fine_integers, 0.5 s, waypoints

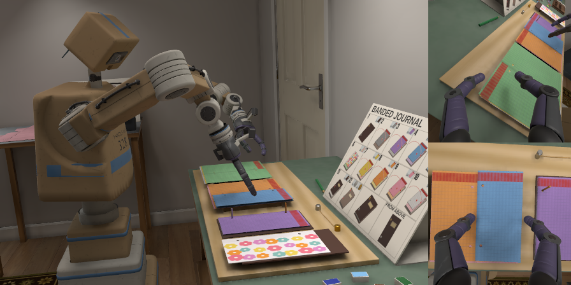R 461 -235 70, 42 0 -91, 0 -100 0, 91, tips 0 -54 147, 0 54 147. L 548 111 76, 21 -76 -61, -80 -50 34, 55, tips 0 36 146, 0 -35 146. Base. Camera 266 -1430 465, 9 97 -22, 99 -10 -6
46084,-23494,6956,30661,63,6811,9072,0,-5376,14654,0,5356,14688,54809,11112,7577,21323,-9725,7380,5466,0,3609,14579,0,-3517,14612,0,0,0

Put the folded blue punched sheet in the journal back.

46121,-23540,4271,30665,62,6814,9074,0,-5399,14653,0,5349,14695,54815,11118,7572,21322,-9725,7381,5438,0,3589,14576,0,-3508,14614,25,16,1
